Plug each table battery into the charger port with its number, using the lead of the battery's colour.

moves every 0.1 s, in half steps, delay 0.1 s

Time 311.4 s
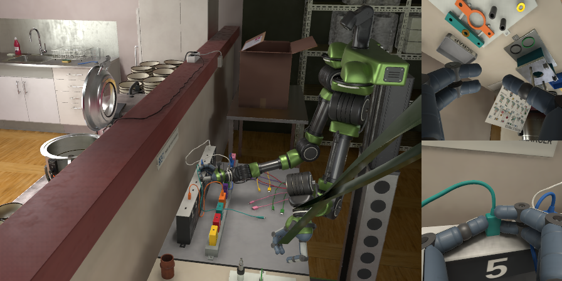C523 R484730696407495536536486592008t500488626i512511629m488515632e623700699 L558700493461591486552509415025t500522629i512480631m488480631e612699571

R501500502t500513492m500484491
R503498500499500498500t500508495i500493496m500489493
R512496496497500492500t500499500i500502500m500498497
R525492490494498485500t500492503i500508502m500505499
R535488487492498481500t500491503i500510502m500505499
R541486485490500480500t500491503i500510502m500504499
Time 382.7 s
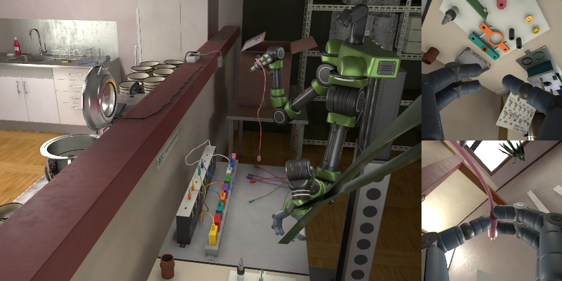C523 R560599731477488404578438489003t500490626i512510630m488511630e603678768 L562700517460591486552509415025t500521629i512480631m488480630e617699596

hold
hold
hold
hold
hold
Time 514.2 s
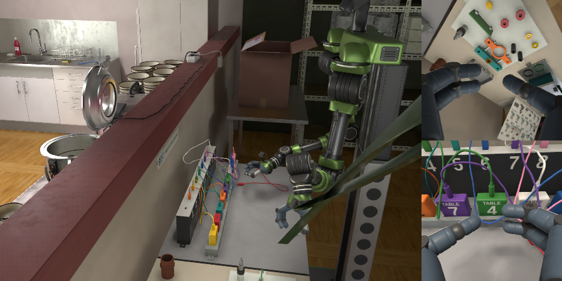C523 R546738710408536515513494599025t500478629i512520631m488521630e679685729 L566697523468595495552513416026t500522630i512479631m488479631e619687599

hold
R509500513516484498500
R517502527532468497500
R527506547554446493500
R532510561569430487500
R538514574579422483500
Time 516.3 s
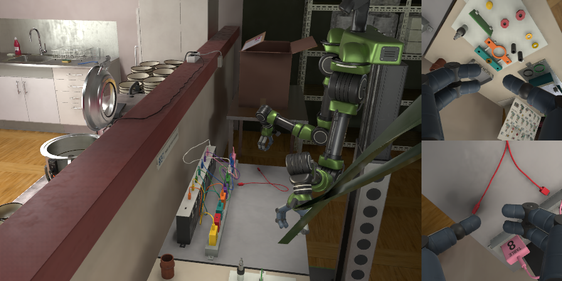C523 R581733772496598482441483421025t500478629i512520631m488521630e648690726 L566697523468595495552513416026t500522630i512479631m488479631e619687599

R521466539515470467500
hold
R505494506
R501498502502498499500
hold
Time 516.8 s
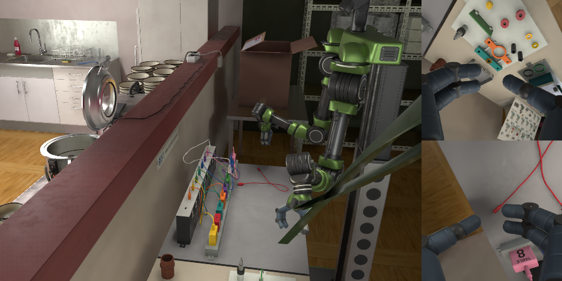C523 R585727779517598492454500411025t500478629i512520631m488521630e643690729 L566697523468595495552513416026t500522630i512479631m488479631e619687599

hold
B503504500
B510513500
B520525500
B525532500
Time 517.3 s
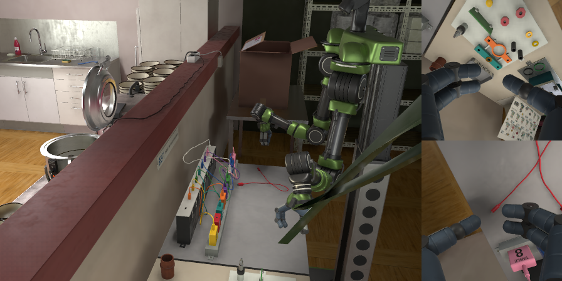C523 R583728778516598492455500411025t500478629i512520631m488521630e641690727 L564696522468594495552513416026t500522630i512479631m488479631e618687597

B523529500
B515518500
hold
R517500513498500501500
R519502516
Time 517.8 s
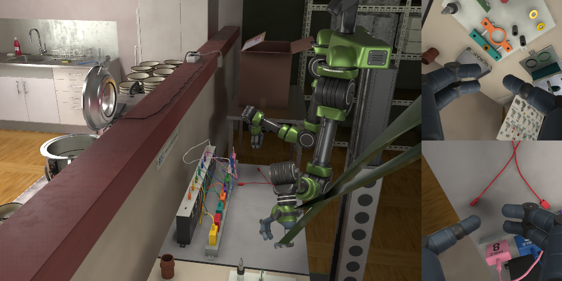C523 R571727766517598493455502411025t500478629i512520631m488521630e630690717 L552699510469595496552513416026t500522630i512479631m488479631e607687588

hold
hold
hold
R493498493
hold
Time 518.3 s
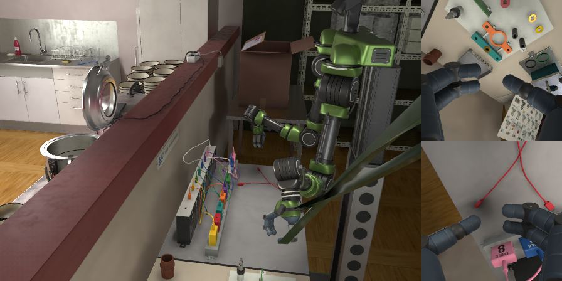C523 R573727768517598493455501411025t500478629i512520631m488521630e631690718 L554697512468595495552513416026t500522630i512479631m488479631e607687588

hold
hold
hold
hold
hold
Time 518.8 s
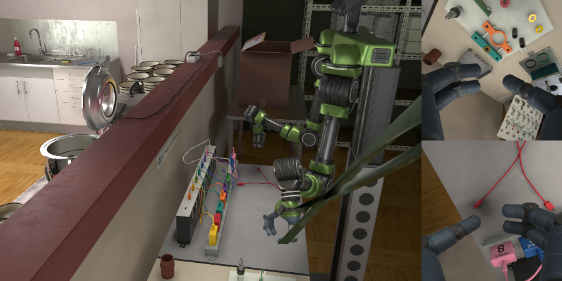C523 R573727768517598492455501411025t500478629i512520631m488521630e631690718 L554697512468595495552513416026t500522630i512479631m488479631e607687588

R500504500 L500506500
R503518500e500518500 L503518500e500518500
R504536502e502536499 L504536502e501536502
R504556502e502552499 L504554502e501552502
R503562500e500556500 L503562500e502556503
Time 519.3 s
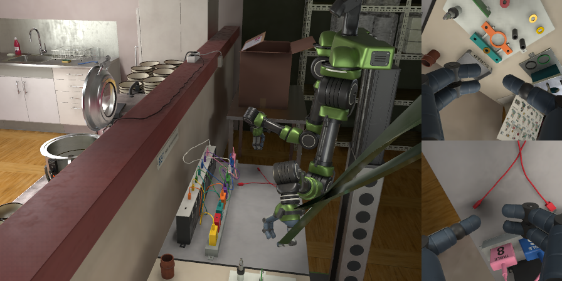C523 R573732768517598493455501411025t500478629i512520631m488521630e631694718 L554702512468595495552513416026t500522630i512479631m488479631e607692589

R502562499e500556500 L503562500e502556503
R502558499e500556500 L503558500e501556502
R501550502e498556501 L503548500e498556497
R501536502e497550502 L503534500e495548494
hold
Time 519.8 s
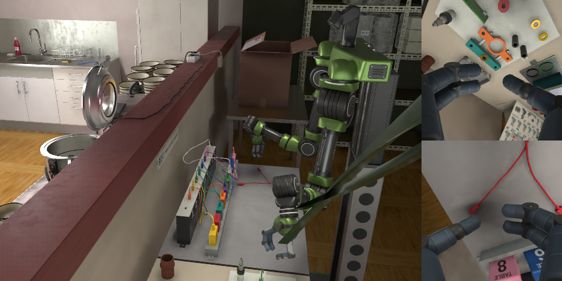C523 R573743768517598493455501411025t500478629i512520631m488521630e631703718 L554713512468595495552513416026t500522630i512479631m488479631e608701589

hold
hold
hold
R511526515505520506500
R517552530508544514500
R525584546514574522500
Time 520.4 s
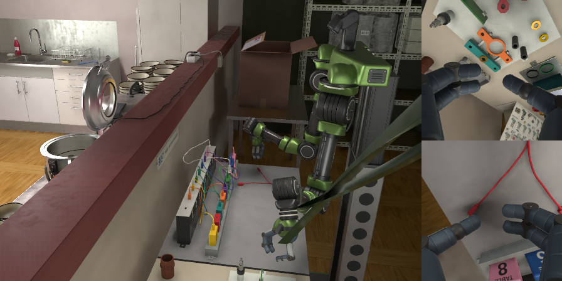C523 R573745769516598493453501412025t500478629i512520631m488521630e631707718 L554715512468595495552513416026t500522630i512479631m488479631e607705588

R526598553516594526500
R515596548515596521500
R501580539509584513500
R493550525506556505500
hold
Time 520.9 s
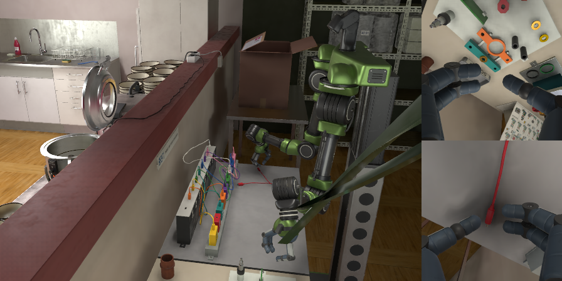C523 R575764778498600498410498456025t500478629i512520631m488521630e629707721 L554715512468595495552513416026t500522630i512479631m488479631e607705588

hold
hold
hold
hold
hold
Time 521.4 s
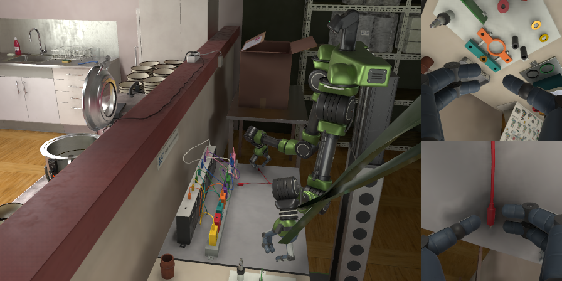C523 R575766779498600499407498463025t500478629i512520631m488521630e628707721 L554715512468595495552513416026t500522630i512479631m488479631e607705588

R500502500
R499502498
hold
hold
hold
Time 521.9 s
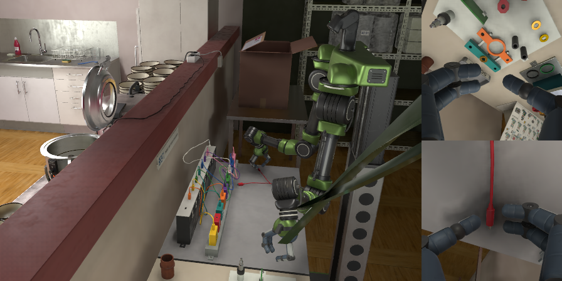C523 R574766779498600499407498463025t500478629i512520631m488521630e628707721 L554715512468595495552513416026t500522630i512479631m488479631e607705588

R502510503500508503500t500503500i500497500m500497500
R504520505500514503500t500504498i500497499m500497499
R504528505500514503500t500503500i500498500m500497500
R502532503t500505498i500496499m500497499
R501532502t500499501i500500501m500500501
R503530500t500499501m500500501
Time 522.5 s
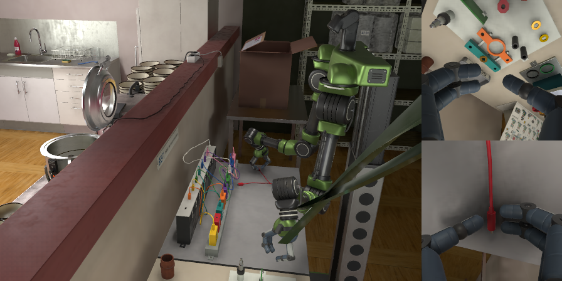C523 R575771780497600499405497469017t500483628i512517630m488517630e627706722 L554715512468595495552513416026t500522630i512479631m488479631e607705588

R503520500
R503512500
Rt500503502i500494500m500495500
hold
Rm500495500
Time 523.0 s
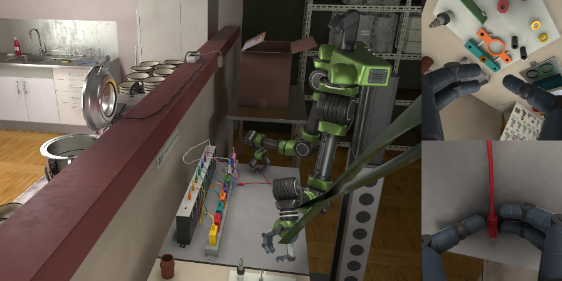C523 R575773780497600500405497470017t500483628i512517631m488517631e627706723 L554715512468595495552513416026t500522630i512479631m488479631e607705588

R500510500498500501500t500503502i500495500m500495500
Ri500495500m500495500
Rt500498502i500495500m500499500
Rt500503499i500496498m500496498
Rt500509495i500492495m500492495
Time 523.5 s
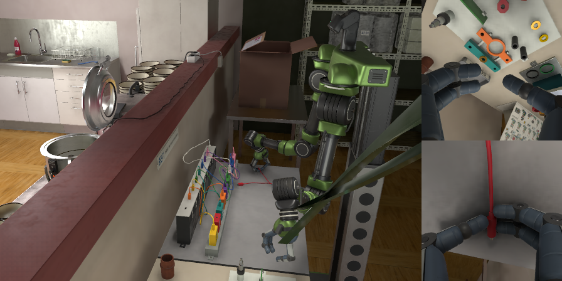C523 R575773780497600499405497470006t500487628i512510631m488511631e627706723 L554715512468595495552513416026t500522630i512479631m488479631e607705588

Rt500513492i500489493m500488493
Ri500490494m500489494
hold
Rt500511494
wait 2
R502472499497498507500
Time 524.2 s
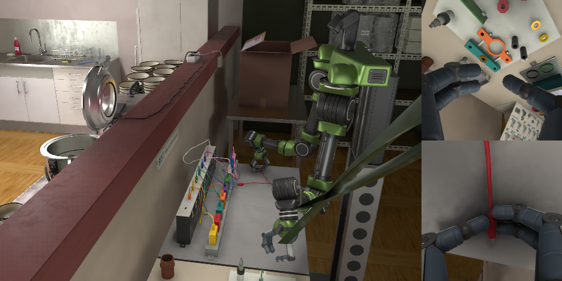C523 R575774780496600499405496470004t500489626i512509629m488510629e627706723 L554715512468595495552513416026t500522630i512479631m488479631e607705588

R499438496494494519500
R495394486489488540500
R491370474485480558500
R484358460481476570500
R475358451479474574500
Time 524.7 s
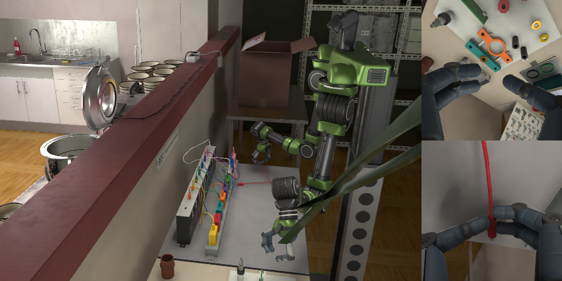C523 R572755776470595490413468463004t500489626i512509630m488510630e636707716 L554715512468595495552513416026t500522630i512479631m488479631e607705588

R469360446479474574500
R468364445478474572500
R470364445477472571500
R475362444477472571500
R479360446477474571500
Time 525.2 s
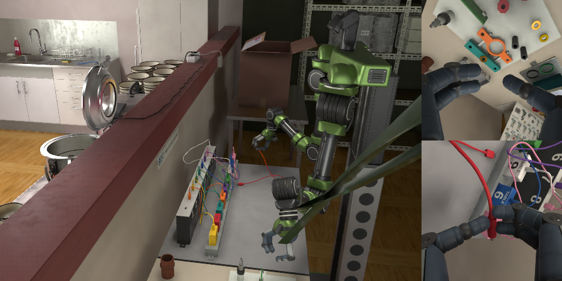C523 R565729766435570471443429458004t500489626i512509630m488510630e641707710 L554715512468595495552513416026t500522630i512479631m488479631e607705588

R481360447477476568500
R483360448478476565500
R483360446480474561500
R482360444479474557500
R482362441479474552500
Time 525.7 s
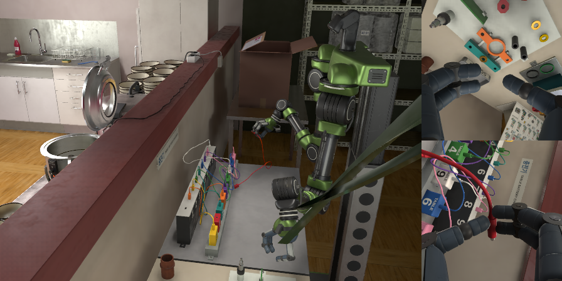C523 R560696753418526449493407465004t500489626i512509630m488510630e641707709 L554715512468595495552513416026t500522630i512479631m488479631e607705588

R482364437477474546500
R481366430475472540500
R481368425473470534500
R480372421471468528500
R478374418470466524500
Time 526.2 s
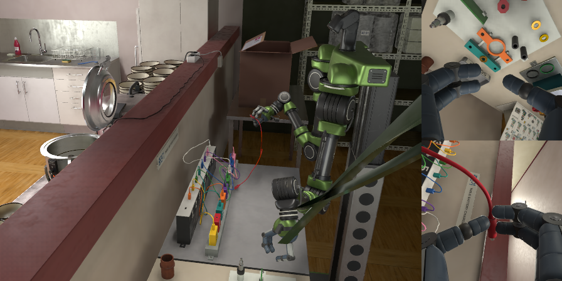C523 R556671739426496433522405481004t500489626i512509630m488510630e638707713 L554715512468595495552513416026t500522630i512479631m488479631e607705588

R477376413471464518500
R477378410471462511500
R477382406473460507500
R480382404472460503500
R480384401476460500500
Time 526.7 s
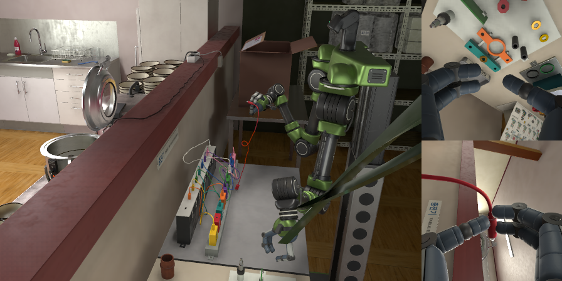C523 R551645721446475420533406507004t500489626i512509630m488510630e629706724 L554715512468595495552513416026t500522630i512479631m488479631e607705588

R482382400476460498500
R484384403478462496500
R488396415479466495500
R493416431485472496500
R497456455490482497500
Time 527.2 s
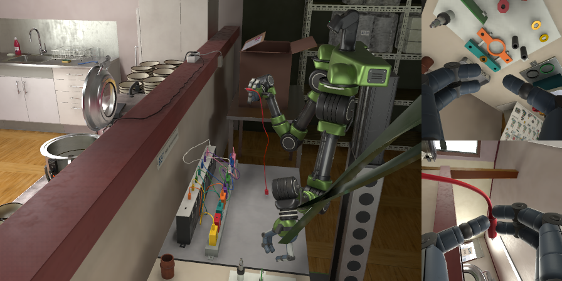C523 R548622701468462413526408530003t500489626i512509630m488510630e610701732 L554715512468595495552513416026t500522630i512479631m488479631e607705588

R501494477
R504522495
R504532502
R502532503
R501530502
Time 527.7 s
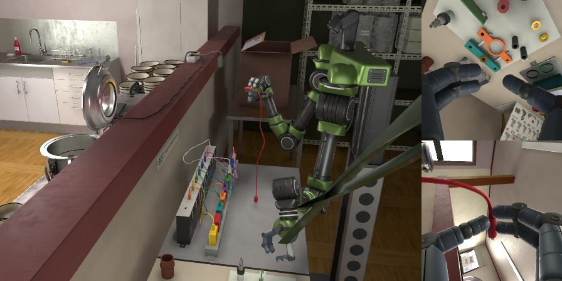C523 R547622697472460413523409534003t500489626i512509630m488510630e608701730 L554715512468595495552513416026t500522630i512479631m488479631e607705588

R503528500
R503528500
R503526500
R504524502
R504516502
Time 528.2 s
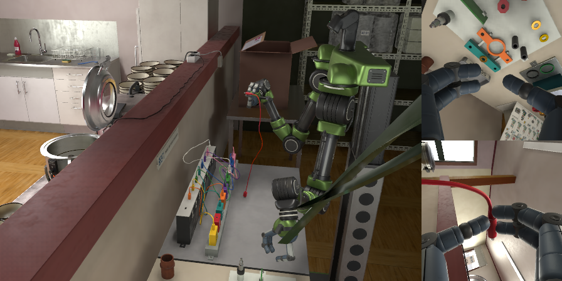C523 R547628697472460413524409534003t500489626i512509630m488510630e613703727 L554715512468595495552513416026t500522630i512479631m488479631e607705588

hold
hold
hold
hold
hold
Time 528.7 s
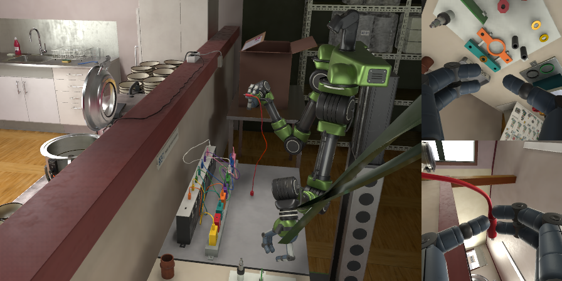C523 R547629697472460413524409534003t500489626i512509630m488510630e614703727 L554715512468595495552513416026t500522630i512479631m488479631e607705588

hold
R504498502
hold
R504498502
hold
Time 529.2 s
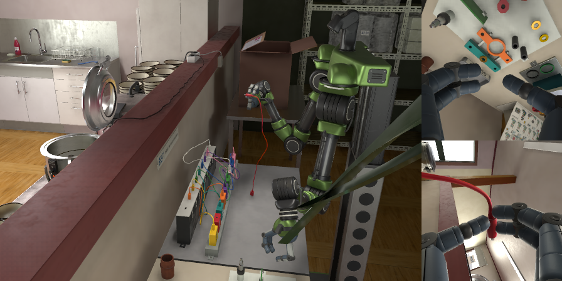C523 R547629697472460413524409534003t500489626i512509630m488510630e614703727 L554715512468595495552513416026t500522630i512479631m488479631e607705588

hold
hold
hold
hold
hold
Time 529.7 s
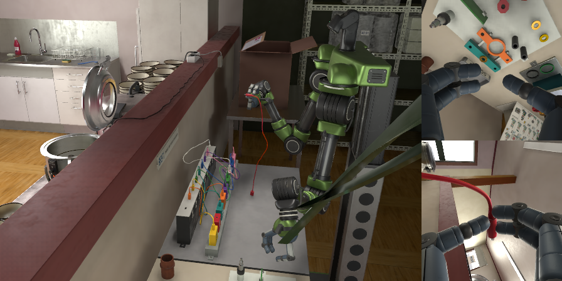C523 R547629697472460413524409534003t500489626i512509630m488510630e614703727 L554715512468595495552513416026t500522630i512479631m488479631e607705588

hold
hold
hold
hold
hold
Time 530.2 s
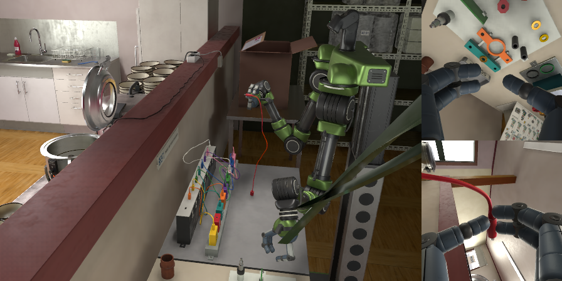C523 R547629697472460413524409534003t500489626i512509630m488510630e614703727 L554715512468595495552513416026t500522630i512479631m488479631e607705588

hold
hold
hold
R496520484493500493500
R484544464486502483500
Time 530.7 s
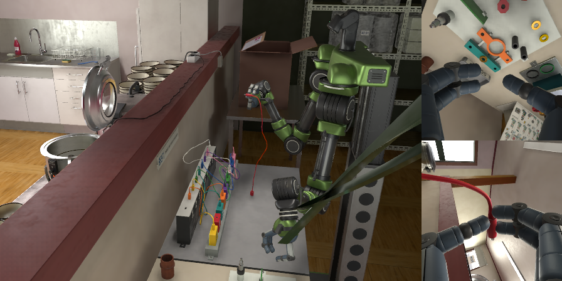C523 R547629697472460413524409534003t500489626i512509630m488510630e614703727 L554715512468595495552513416026t500522630i512479631m488479631e607705588

R473574438477502472500
R464594422473502465500
R460606410470502462500
R459612409469504461500
R459614409471504459500
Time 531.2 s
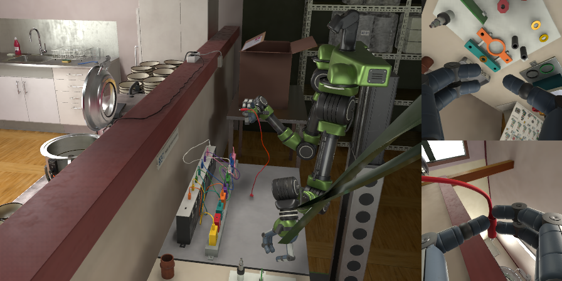C523 R540645683463452421506413550003t500489626i512509630m488510630e627707718 L554715512468595495552513416026t500522630i512479631m488479631e607705588

R459616412470504458500 L501498502
R459614412471504459500
R459614412471506459500
R460614410471506459500
R460614410471506457500
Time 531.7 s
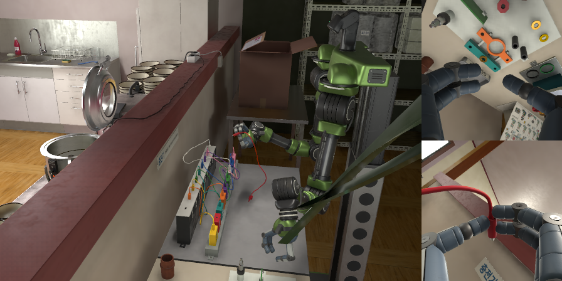C523 R531668665446449433485428567003t500489626i512509630m488510630e641707714 L554715512468595495552513416026t500522630i512479631m488479631e607705588

R461614412471506457500
R461612412472506458500
R463612411472506458500
R462612409472508458500
R460612410473508455500
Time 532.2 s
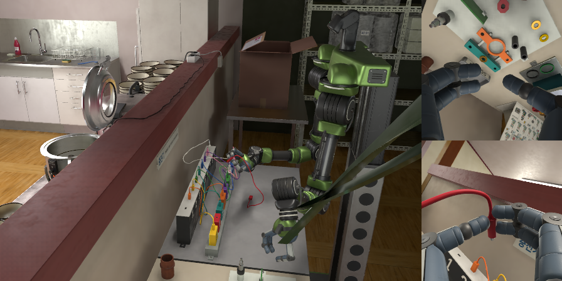C523 R521694645428455447469452582003t500489626i512509630m488510630e638707715 L554715512468595495552513416026t500522630i512479631m488479631e607705588

R460612410476508456500
R459612412476508456500
R460612413477508455500
R460614418479510454500
R463616425481510452500
